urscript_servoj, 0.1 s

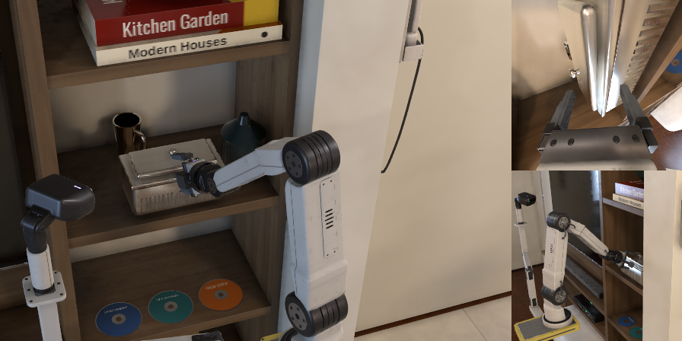R joints -15 5 131 1 -18 -90, 577 124 119, 85 22 -47, -45 -12 -88, 68. Camera -862 529 1278, 73 -30 -61, -35 -94 4
servoj([-0.2599, 0.0860, 2.2804, 0.0110, -0.3070, -1.5783])
rq_move(0)

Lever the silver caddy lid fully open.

servoj([-0.2583, 0.1104, 2.2485, 0.0070, -0.3000, -1.5751])
